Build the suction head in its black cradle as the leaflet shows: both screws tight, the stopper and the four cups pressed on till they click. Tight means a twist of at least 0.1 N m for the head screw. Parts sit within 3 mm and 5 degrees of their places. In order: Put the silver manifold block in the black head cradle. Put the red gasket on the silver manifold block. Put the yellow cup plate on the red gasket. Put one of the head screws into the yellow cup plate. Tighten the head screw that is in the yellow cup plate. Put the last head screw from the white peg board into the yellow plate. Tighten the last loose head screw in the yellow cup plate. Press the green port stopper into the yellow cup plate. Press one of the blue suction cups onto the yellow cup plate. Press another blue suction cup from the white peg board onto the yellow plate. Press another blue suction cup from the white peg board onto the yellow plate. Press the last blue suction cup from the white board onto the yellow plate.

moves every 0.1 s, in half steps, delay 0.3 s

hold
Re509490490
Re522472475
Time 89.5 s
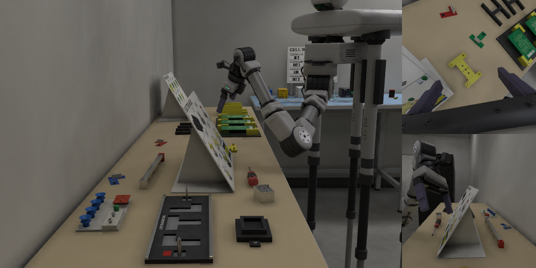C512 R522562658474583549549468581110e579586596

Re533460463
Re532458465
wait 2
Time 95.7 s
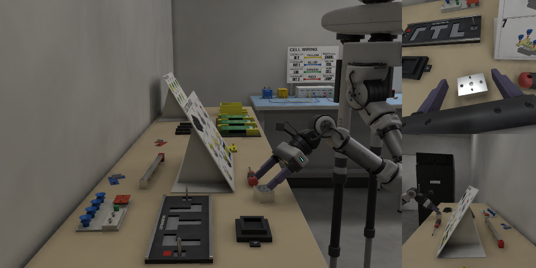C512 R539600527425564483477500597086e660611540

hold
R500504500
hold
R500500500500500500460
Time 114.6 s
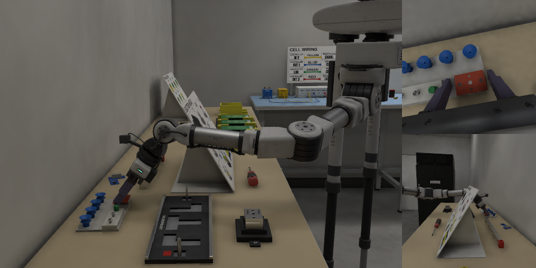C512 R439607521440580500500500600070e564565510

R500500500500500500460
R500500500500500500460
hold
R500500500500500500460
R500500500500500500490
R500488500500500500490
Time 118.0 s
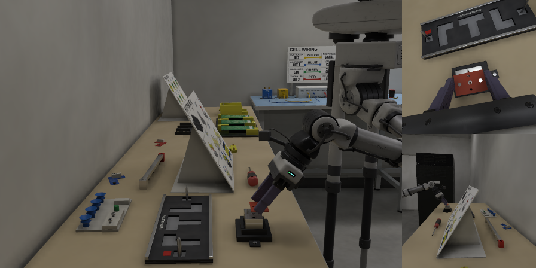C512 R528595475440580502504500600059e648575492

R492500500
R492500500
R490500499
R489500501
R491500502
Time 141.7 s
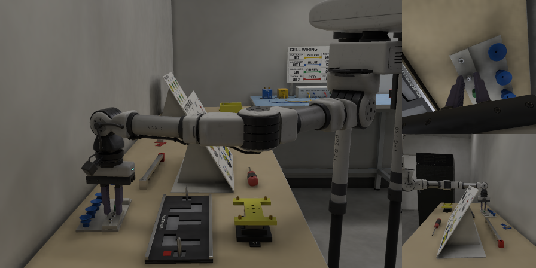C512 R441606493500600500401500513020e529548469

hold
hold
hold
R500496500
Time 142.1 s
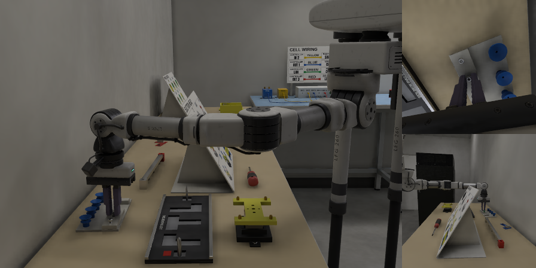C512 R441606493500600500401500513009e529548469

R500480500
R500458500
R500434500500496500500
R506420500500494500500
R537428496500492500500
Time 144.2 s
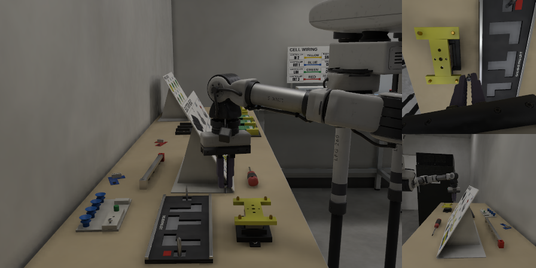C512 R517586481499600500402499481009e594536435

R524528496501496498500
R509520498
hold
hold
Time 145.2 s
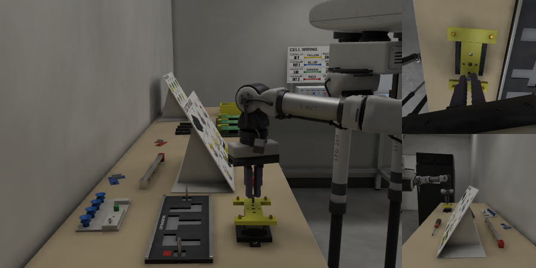C512 R528591480501600500403500475009e606539435

R501510498
R501510498
R500510500
R500510500
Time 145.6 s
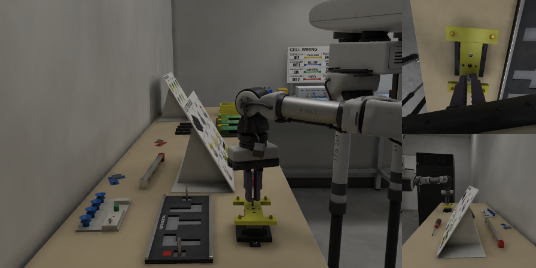C512 R527594480501600500403501475009e606540435

R500512500
R500500500
hold
hold
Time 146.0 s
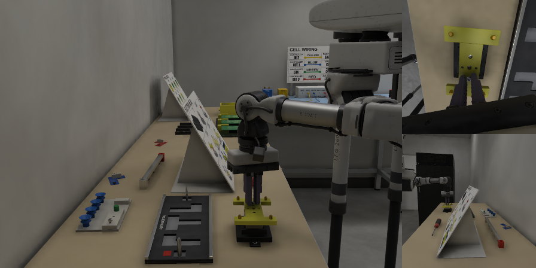C512 R527596480500600500403500475009e606541435

hold
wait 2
R501500502500546500500
R501500502501590498500
R501500502501606498500
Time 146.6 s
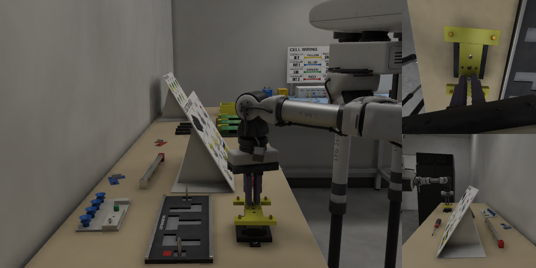C512 R527596480500600500403500475009e606541435

R502500501501608498500e498516499
R502500501501610498500
R502500501501610498500
R501500502501608498500
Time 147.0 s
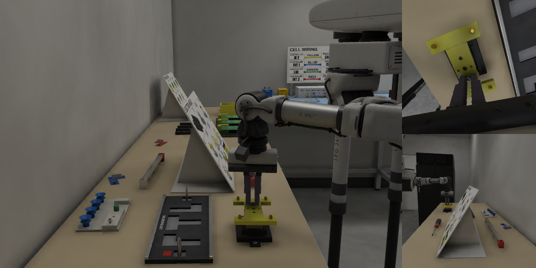C512 R527596480500600500404501527009e605542435

R501500502501608498500e499514498
R502500501501610498500
R502500501501608498500
R502500501501608498500
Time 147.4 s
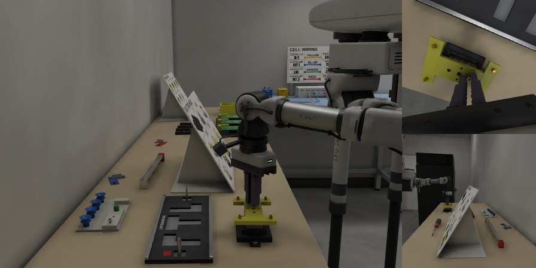C512 R527596480500600500464501593009e605546435

R501500502501608498500e498512499
R501500502501608498500
R502500501501608498500
R502500501501608498500
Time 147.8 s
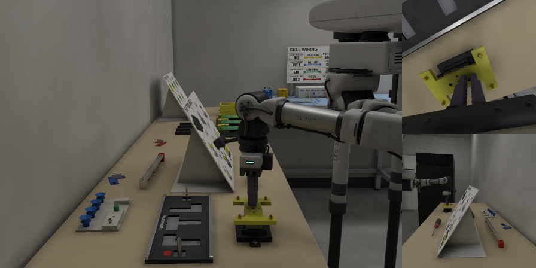C512 R527596480500600500543500590009e605548435

R502500501501608498500e502480499
R501500502501610498500
R501500502501610498500
R501500502501608498500
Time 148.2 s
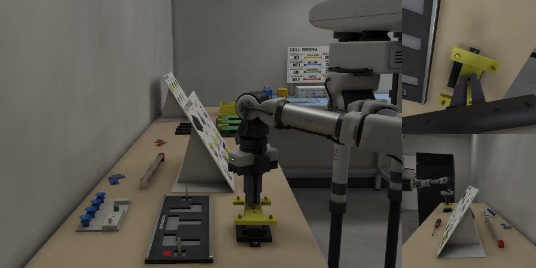C512 R527596480500600500592500540009e605549435

R501500502501608498500
R501500502501608498500
R502502501501608498500
R502502501501608498500
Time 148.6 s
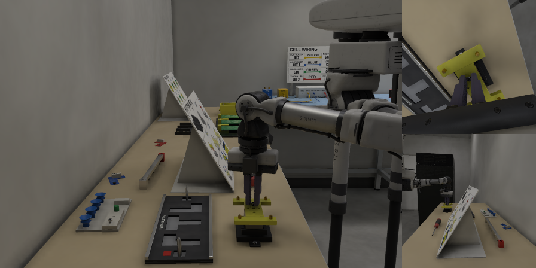C512 R527596480500600500592500460009e605547435

R501502502501608498500
R501502502501610498500
R502502501501602498514
R502500501501562498508
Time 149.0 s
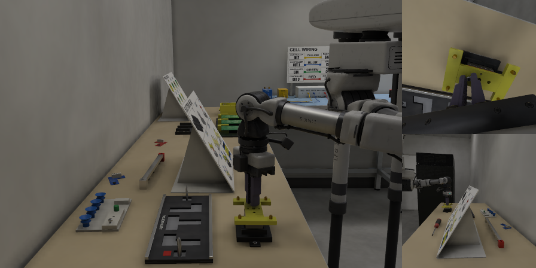C512 R527596480500600500524500403009e605548435

R502500501500522500500
R501500502500504500500
Re496508501
hold
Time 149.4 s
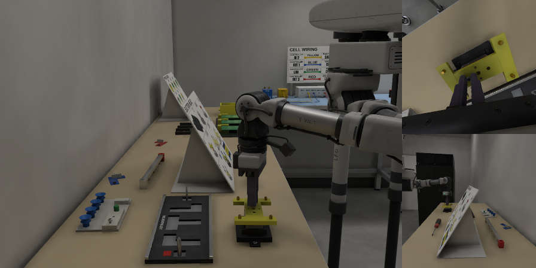C512 R527596480500600500466500406009e605549435

hold
hold
R501502498500454500500
R501502498500408500500
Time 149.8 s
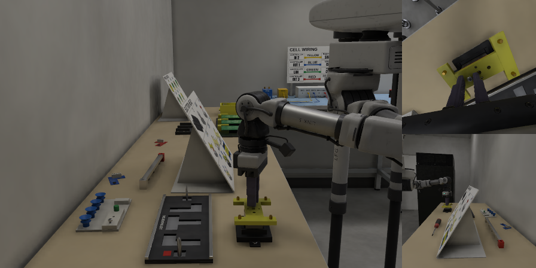C512 R528596480500600500466500406017e605550435

R500500500500392500500
R500500500499392502500
R500500500499392502500
R501500498500392500500
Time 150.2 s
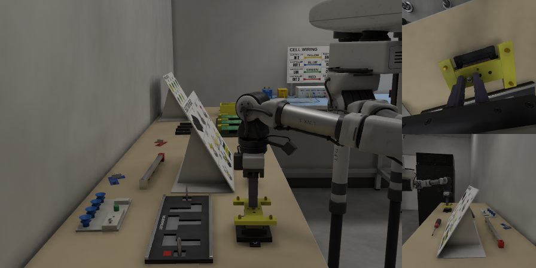C512 R528596480501600500499500400017e605549435

R500500500500392500500e498494499
R500500500499392502500
R500500500501392502500
R500500500502392501500
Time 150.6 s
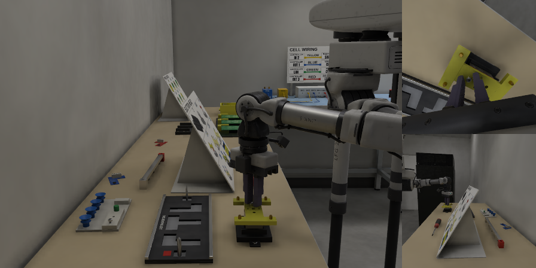C512 R528596480501600500572499431017e605546435

R500500500500392500500e498496499
R500500500500390500500
R500500500499390502500
R500500500499392502500
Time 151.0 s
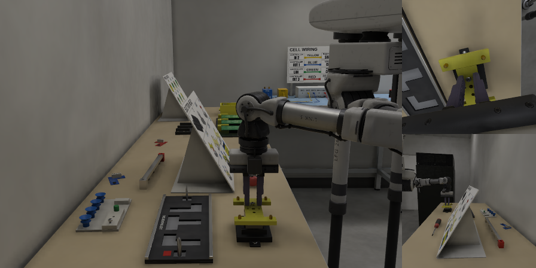C512 R528596480501600500599499515017e605545435

R500500500500392500500
R500500500500392500500
R500500500499392502500
R500500500499392502500
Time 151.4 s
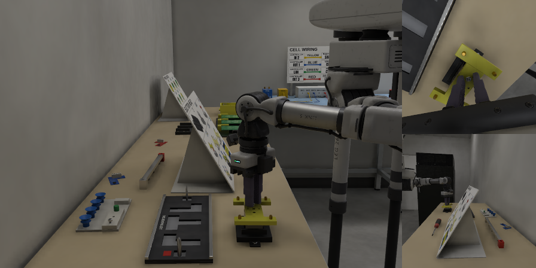C512 R528596480500600500556500583017e606542435

R500500500500392500500
R500500500500392500500
R500500500499392502500
R500500500499390502500
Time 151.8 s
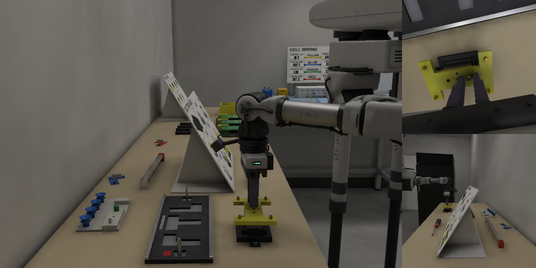C512 R528596480501600500478501598017e606539435

R500500500499390502500e504490501
R500500500500392500500
R500498500500392500500
R500498500499392502500
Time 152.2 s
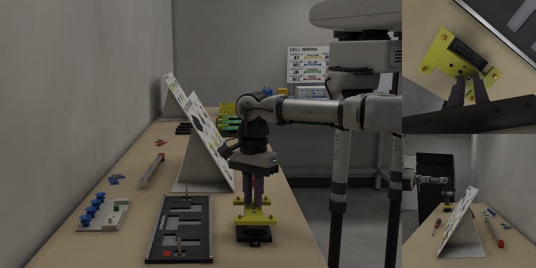C512 R528596480501600500419501559017e606536435

R500500500499392502500
R500500500500400500500e502488501
R500500500502436501500
hold
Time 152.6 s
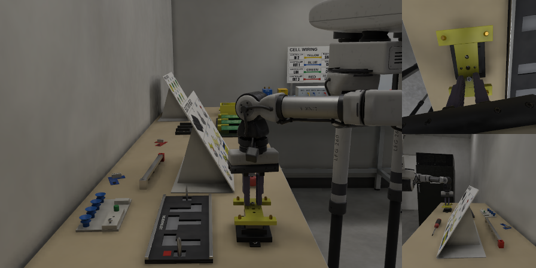C512 R528596480500600499404500472017e606531436

hold
R500500500500500500483
hold
hold
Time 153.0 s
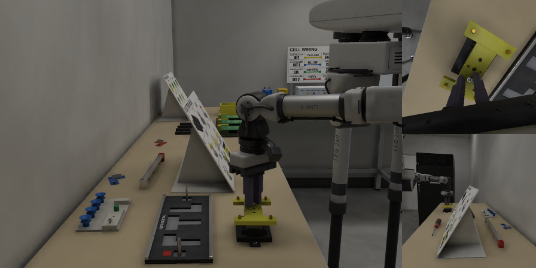C512 R528596480500600500422500438017e607531436

hold
hold
hold
R501502502500546500500
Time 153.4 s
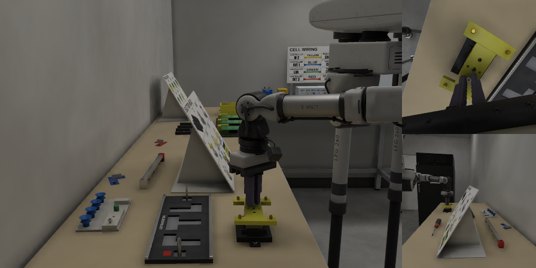C512 R527596479500600500422500437009e607531436

R501502502501592498500
R501502502501608498500
R502502501501608498500
R502502501501610498500e497526497
R502502501501610498500
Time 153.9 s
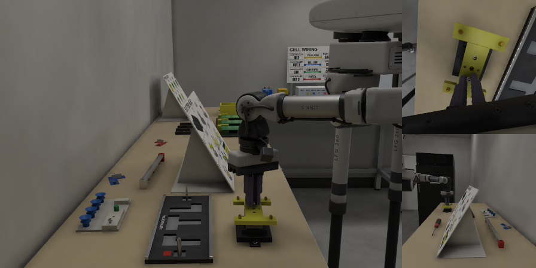C512 R527596479500600500403500476009e606533436

R502502501501610498500
R502502501501610498500
R502502501501610498500
R502502501501608498500
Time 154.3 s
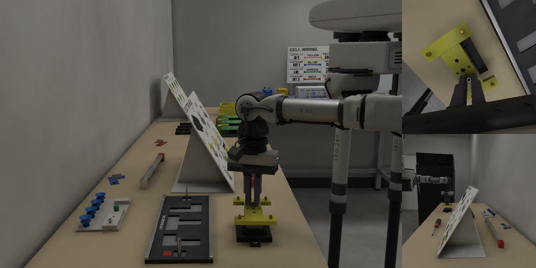C512 R527596479500600500411500545009e606536435

R504502501499608498500e496516499
R504502501499610498500
R502502501501610498500
R502502501501610498500
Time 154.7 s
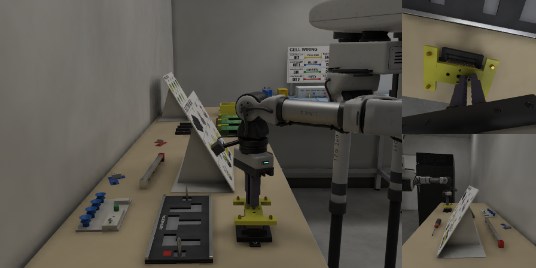C512 R527596480500600500472500596009e606539435

R502502501501610498500e501518498
R502502501501610498500
R502502501501608498500
R502502499501608498500
